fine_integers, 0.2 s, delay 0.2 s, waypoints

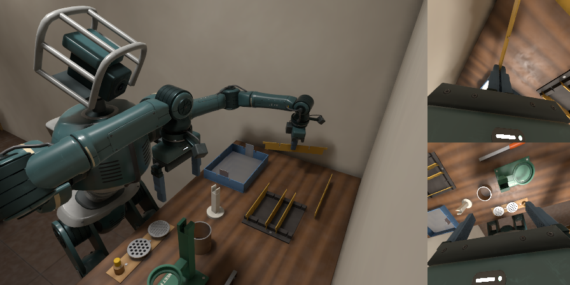R 352 -18 307, 0 0 -100, 0 -100 0, 110. L 399 609 122, -11 17 -98, 45 -87 -20, 2. Base. Camera 739 -400 741, -51 69 -51, 80 60 1
35201,-1848,30699,-31405,13,10,11000,39929,60933,12247,-28630,-7063,993,183,0,0,0

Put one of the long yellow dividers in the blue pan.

35182,-1842,30705,-31405,13,-2,11000,34339,57192,12396,-27784,-11631,1433,0,-43,4,1
